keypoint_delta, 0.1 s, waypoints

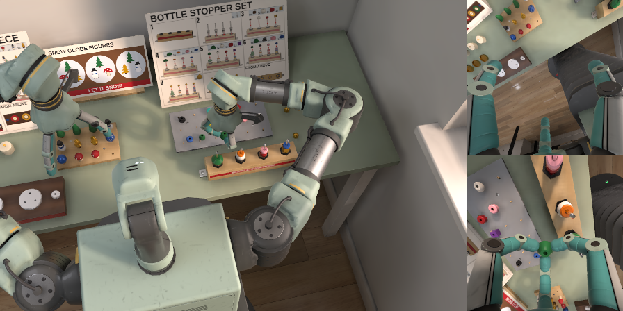R 11 1205 707, 0 100 1, -62 1 -79, 21, tips 0 -19 131, 16 9 132, -16 9 132. L -332 940 540, 0 100 0, 98 0 22, 142, tips 0 82 147, 71 -41 147, -71 -41 147. Base. Camera 1315, 3 88 47, 100 -3 0

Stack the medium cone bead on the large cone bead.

R480464443493500488508500512t500506497i490495494m510496494 L500500500 B500500500
